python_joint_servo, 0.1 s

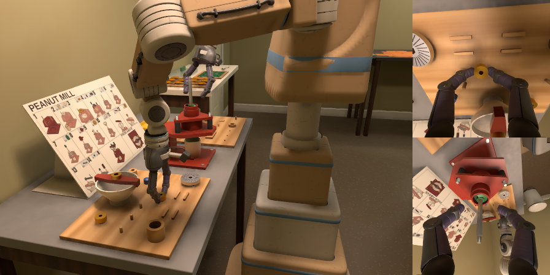R joints 99 12 -93 115 -68 -11 43, 351 -3 239, 21 36 -91, -86 50 0, 63, tips 0 -41 146, 0 39 147. L joints 86 37 -123 95 -54 -8 55, 366 301 30, 1 0 -100, 4 100 0, 20, tips 0 19 145, 0 -18 146. Torso joints 519. Base. Camera 65 969 478, 23 -90 -37, -97 -24 -2
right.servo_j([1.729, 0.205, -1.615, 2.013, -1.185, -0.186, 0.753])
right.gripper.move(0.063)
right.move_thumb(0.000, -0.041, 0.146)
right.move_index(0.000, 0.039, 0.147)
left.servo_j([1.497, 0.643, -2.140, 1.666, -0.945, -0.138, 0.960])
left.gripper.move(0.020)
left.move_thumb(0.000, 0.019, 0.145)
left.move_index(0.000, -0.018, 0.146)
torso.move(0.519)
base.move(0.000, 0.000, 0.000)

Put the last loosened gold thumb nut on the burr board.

right.servo_j([1.717, 0.202, -1.626, 2.010, -1.177, -0.203, 0.750])
right.gripper.move(0.064)
right.move_thumb(0.000, -0.040, 0.146)
right.move_index(0.000, 0.040, 0.147)
left.servo_j([1.496, 0.643, -2.140, 1.665, -0.944, -0.138, 0.959])
left.gripper.move(0.006)
left.move_thumb(0.000, 0.006, 0.140)
left.move_index(0.000, -0.001, 0.139)
